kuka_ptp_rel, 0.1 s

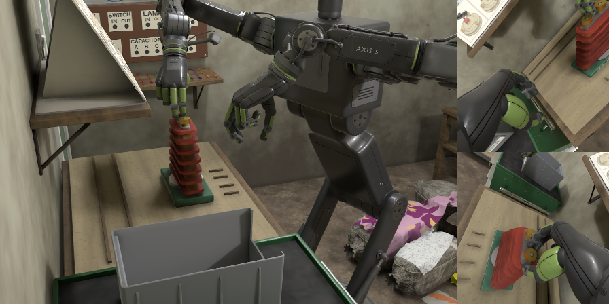R joints 119 45 -112 113 98 -46 17, 456 -91 218, 0 -1 -100, 63 78 -1, 31, tips 15 24 124, 24 70 125, 6 70 125, -10 40 66, -22 39 60. L joints 113 63 -98 111 95 -62 15, 475 217 254, 0 0 -100, -82 58 0, 35, tips 15 -22 125, 24 -72 125, 6 -72 125, -10 -40 66, -21 -39 60. Torso joints 465. Base. Camera 1093 956 630, -55 -73 -40, -80 61 -1

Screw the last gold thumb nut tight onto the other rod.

R: PTP_REL {A1 -6.57, A2 -0.25, A3 7.40, A4 -3.90, A5 4.65, A6 -5.46, A7 -13.57}
L: PTP_REL {A1 -0.13, A2 0.06, A3 -0.08, A4 0.09, A5 -0.14, A6 0.16, A7 0.02}
SET_torso({t1 1.3})
